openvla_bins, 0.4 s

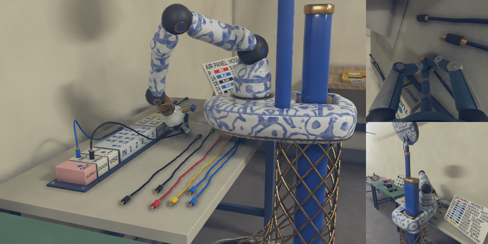R 12 30 1731, 45 51 73, -41 85 -34, 3, tips 0 -6 142, 12 2 144, -11 2 144. Base. Camera 530, -3 -96 -27

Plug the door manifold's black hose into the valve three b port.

125 107 119 132 130 138 13 128 128 128 128 128 128 128 128 128 128 128 128
